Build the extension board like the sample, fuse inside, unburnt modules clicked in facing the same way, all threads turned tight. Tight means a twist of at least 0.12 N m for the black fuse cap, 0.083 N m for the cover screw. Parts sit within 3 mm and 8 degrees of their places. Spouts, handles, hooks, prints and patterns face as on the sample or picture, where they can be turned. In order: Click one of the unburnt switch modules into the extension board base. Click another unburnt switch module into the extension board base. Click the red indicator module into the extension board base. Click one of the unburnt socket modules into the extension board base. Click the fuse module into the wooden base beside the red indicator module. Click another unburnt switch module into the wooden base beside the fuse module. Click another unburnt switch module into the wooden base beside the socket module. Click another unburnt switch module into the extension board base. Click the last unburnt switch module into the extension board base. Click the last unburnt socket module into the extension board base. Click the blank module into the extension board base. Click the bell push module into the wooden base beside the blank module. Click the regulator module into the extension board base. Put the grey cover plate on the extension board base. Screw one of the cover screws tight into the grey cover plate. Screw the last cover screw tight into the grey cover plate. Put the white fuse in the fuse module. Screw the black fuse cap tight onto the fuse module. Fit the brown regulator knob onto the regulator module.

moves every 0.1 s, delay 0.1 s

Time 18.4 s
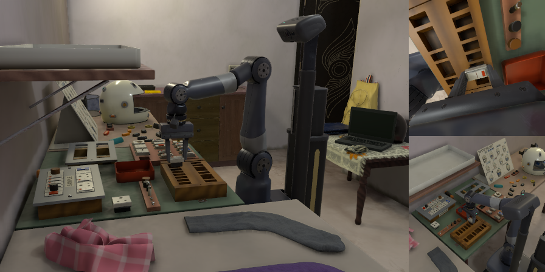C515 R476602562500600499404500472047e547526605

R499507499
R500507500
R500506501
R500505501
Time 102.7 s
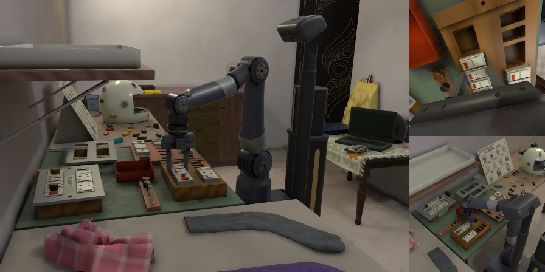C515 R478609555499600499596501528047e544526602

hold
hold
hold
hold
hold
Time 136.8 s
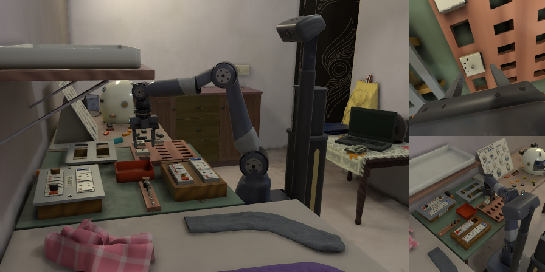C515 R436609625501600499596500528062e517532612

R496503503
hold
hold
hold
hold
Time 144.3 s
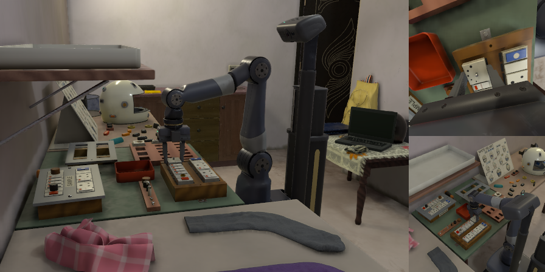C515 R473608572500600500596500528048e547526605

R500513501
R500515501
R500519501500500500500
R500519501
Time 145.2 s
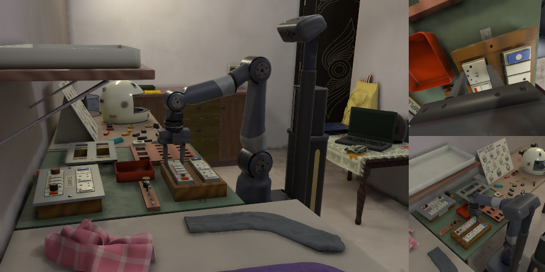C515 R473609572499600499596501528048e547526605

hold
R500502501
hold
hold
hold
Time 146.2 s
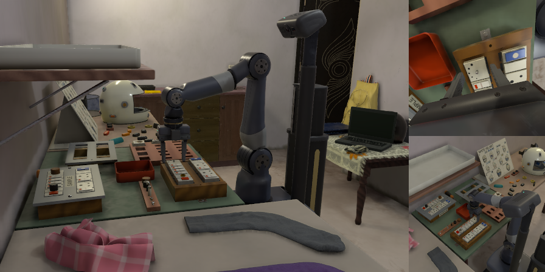C515 R473603572500600499596500528062e546520605

R500480501e499479500
R500487501e499484500
hold
hold
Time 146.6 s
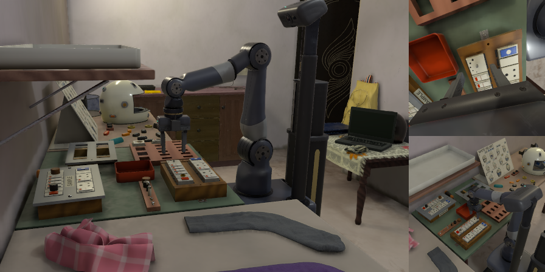C515 R473598572500600499596500528062e546513605

hold
hold
hold
R495500502500500500492
R488501505
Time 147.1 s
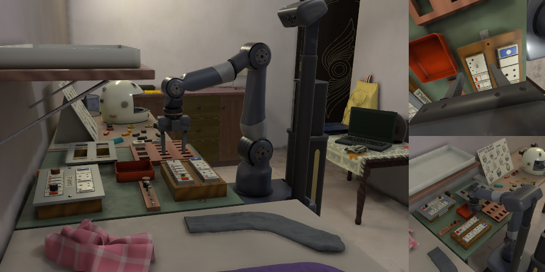C515 R473598572500600499596500528062e546513605

R478502509
R468503513
R458505516
R453506518
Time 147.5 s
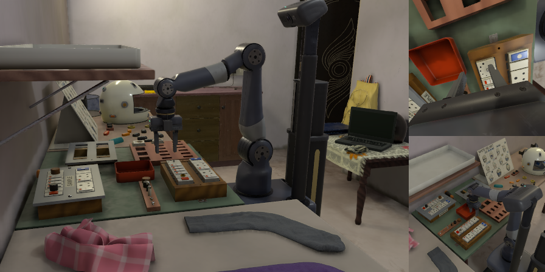C515 R461599576500600499596500528054e535515602

R451506520
R451505520
R450505520
R451505519
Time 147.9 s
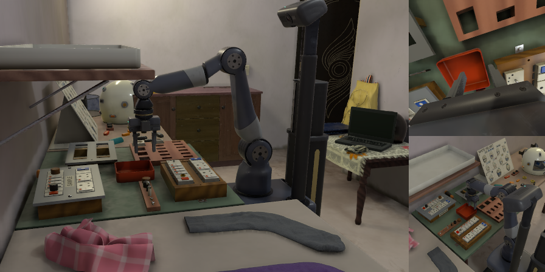C515 R440601584501600499596500528054e517520601

R452505519
R451506519
R451506519
R451505519
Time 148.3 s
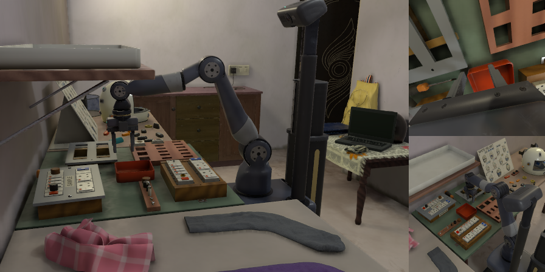C515 R418604592501600499596500528054e498530602

R453505519
R454505518
R460505516
R470505512
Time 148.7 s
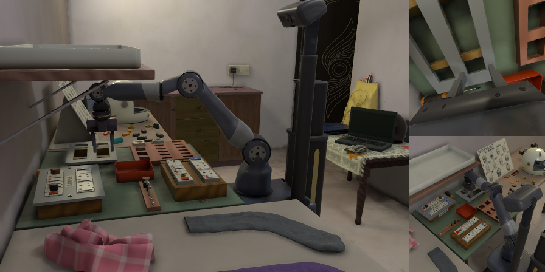C515 R398607600501600499596499528054e480547604

R481503507
R490503504
hold
hold
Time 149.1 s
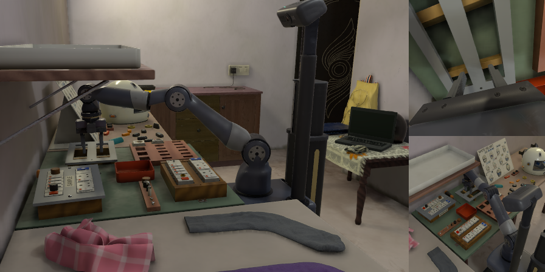C515 R390609603500600499596500528054e475554605

hold
R500499500
hold
hold
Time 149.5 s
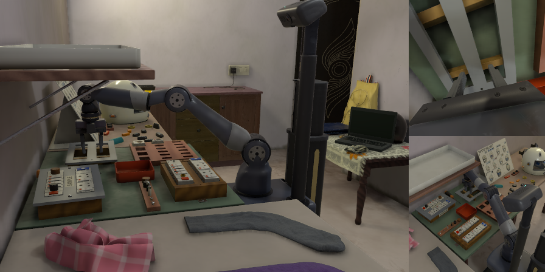C515 R390608603500600499596500528054e475554605

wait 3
R502499500
hold
hold
R501499500
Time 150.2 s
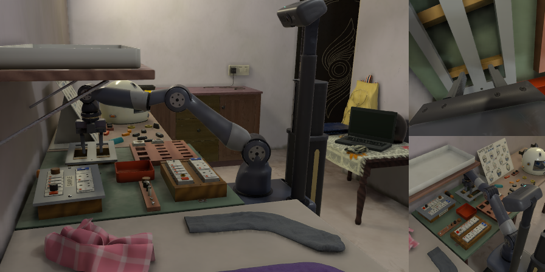C515 R391608603500600499596500528054e475554605

hold
R500500500
R498503500
R497506500501500500500
R498506500
R500506500
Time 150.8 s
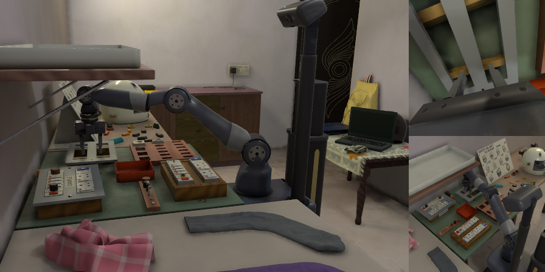C515 R389610603500600500596500528054e474556605

hold
hold
hold
R501499500500500500471
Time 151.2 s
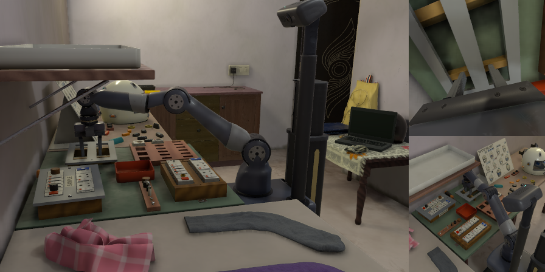C515 R389611603500600500596500528054e474555605

hold
hold
hold
hold
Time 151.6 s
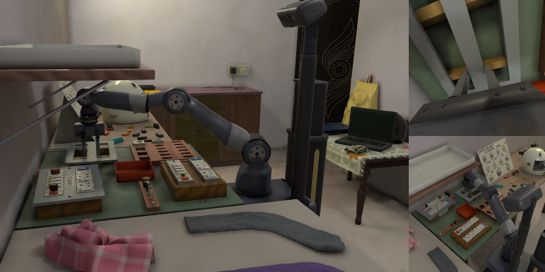C515 R389611602500600500596500528036e474555605

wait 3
R501494501
R502489500
R507485497500500500500
R514485492
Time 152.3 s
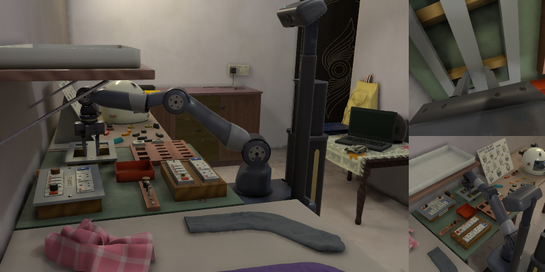C515 R390609602501600499596500528035e475554605

R525487485
R534489480
R539491478
R540493477
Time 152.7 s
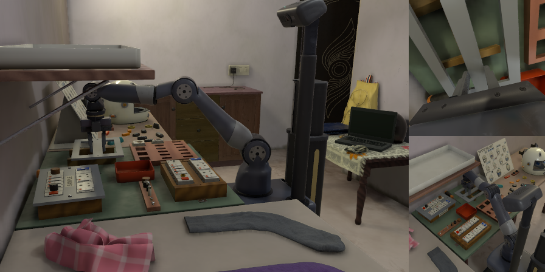C515 R401605595500600499596500528035e487539601

R540494477
R540494476
R540494477
R540495477
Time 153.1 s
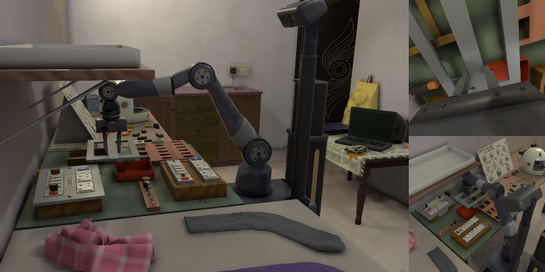C515 R418603585500600499596500528035e502528598

R539495477
R540495476
R540495477
R540495477
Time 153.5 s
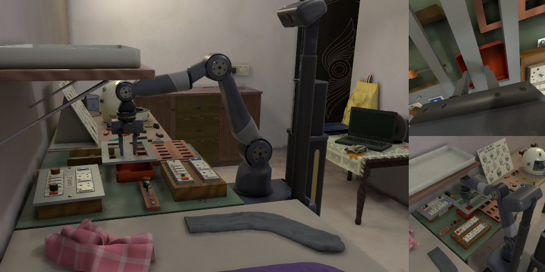C515 R435602574500600499596500528035e516521597

R539495477
R540495477
R539495478
R538496477
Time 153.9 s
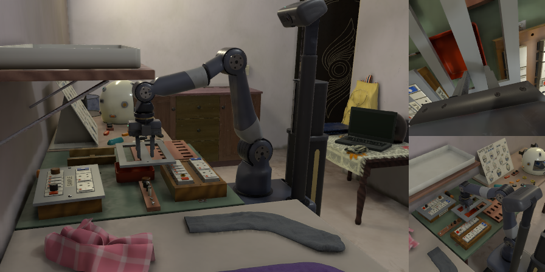C515 R453601564500600499596500528035e528517597

R539496476
R539496477
R540497478
R539498478
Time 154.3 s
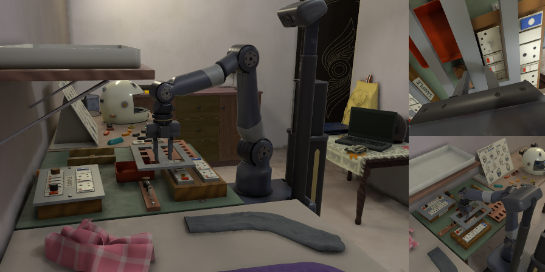C515 R470600554500600499596500527035e538514598

R539498477
R538499477
R535501479
R530504482
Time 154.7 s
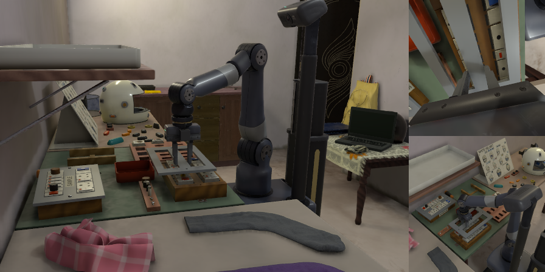C515 R487600544501600500596500527035e544514600

R520505488
R509505495
R502503499
hold
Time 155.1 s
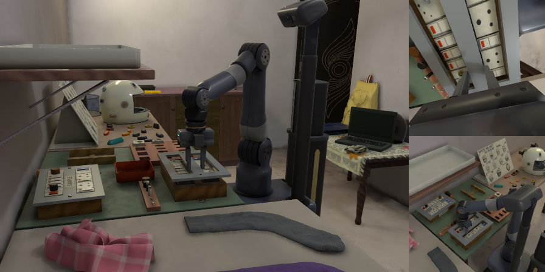C515 R494603539501600499596499528035e545514600

R500499502501500501500
hold
R500498501
R500498501501500500500
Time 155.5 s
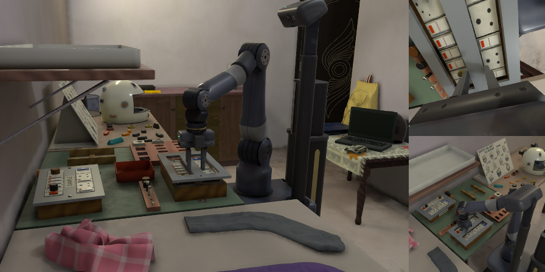C515 R494603539500600499596500528035e545514600

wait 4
R499499502
hold
hold
hold
